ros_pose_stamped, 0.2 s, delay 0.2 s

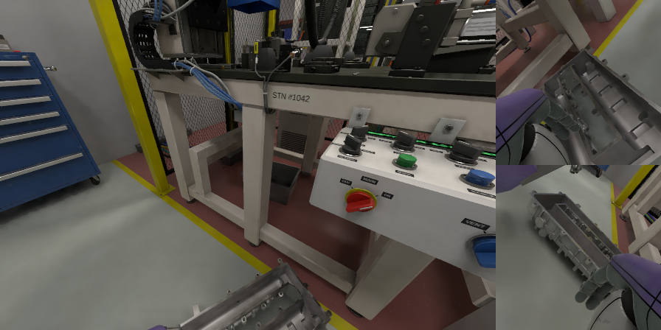R 184 -364 270, 0 0 -100, 69 72 0, 71, tips 15 4 124, 21 90 126, 4 90 125, -12 91 122. L 398 226 264, -1 0 -100, -44 90 0, 90, tips 15 5 124, 21 -99 126, 4 -99 125, -12 -100 121. Base. Head 0 32. Camera 292 0 927, 85 0 -52, 0 -100 0
right_pose: {position: {x: 0.1842, y: -0.3645, z: 0.2696}, orientation: {x: 0.374, y: 0.927, z: 0.002, w: 0.000}}
right_gripper: {position: 0.0711}
right_thumb: {thumb_x: 0.0147, thumb_y: 0.0037, thumb_z: 0.1243}
right_index: {index_x: 0.0210, index_y: 0.0897, index_z: 0.1256}
right_middle: {middle_x: 0.0041, middle_y: 0.0898, middle_z: 0.1252}
right_ring: {ring_x: -0.0122, ring_y: 0.0906, ring_z: 0.1218}
left_pose: {position: {x: 0.3985, y: 0.2265, z: 0.2635}, orientation: {x: 0.226, y: -0.974, z: 0.000, w: 0.003}}
left_gripper: {position: 0.0896}
left_thumb: {thumb_x: 0.0151, thumb_y: 0.0055, thumb_z: 0.1244}
left_index: {index_x: 0.0210, index_y: -0.0992, index_z: 0.1257}
left_middle: {middle_x: 0.0040, middle_y: -0.0990, middle_z: 0.1253}
left_ring: {ring_x: -0.0124, ring_y: -0.0997, ring_z: 0.1214}
base: {forward: 0.0000, left: 0.0000, turn_left: 0.000}
head: {pan: 0.000, tilt: 0.551}

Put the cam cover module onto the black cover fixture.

right_pose: {position: {x: 0.1835, y: -0.3644, z: 0.2486}, orientation: {x: 0.374, y: 0.927, z: 0.002, w: 0.000}}
right_gripper: {position: 0.0709}
right_thumb: {thumb_x: 0.0146, thumb_y: 0.0039, thumb_z: 0.1240}
right_index: {index_x: 0.0210, index_y: 0.0899, index_z: 0.1252}
right_middle: {middle_x: 0.0041, middle_y: 0.0901, middle_z: 0.1250}
right_ring: {ring_x: -0.0123, ring_y: 0.0904, ring_z: 0.1218}
left_pose: {position: {x: 0.3983, y: 0.2263, z: 0.2429}, orientation: {x: 0.226, y: -0.974, z: -0.001, w: 0.002}}
left_gripper: {position: 0.0897}
left_thumb: {thumb_x: 0.0152, thumb_y: 0.0046, thumb_z: 0.1248}
left_index: {index_x: 0.0210, index_y: -0.0994, index_z: 0.1256}
left_middle: {middle_x: 0.0040, middle_y: -0.0983, middle_z: 0.1253}
left_ring: {ring_x: -0.0124, ring_y: -0.0992, ring_z: 0.1214}
base: {forward: -0.0001, left: 0.0003, turn_left: 0.000}
